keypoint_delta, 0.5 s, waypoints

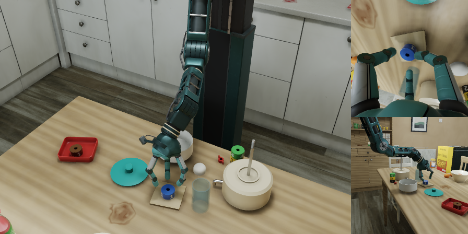R -39 944 849, 0 95 -32, 86 16 48, 54, tips 0 -42 153, 19 11 152, -37 21 152. Camera 1009, -1 63 78, 100 1 0

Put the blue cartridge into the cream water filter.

R501533501497500497505501501t500500500i500500500m500500500
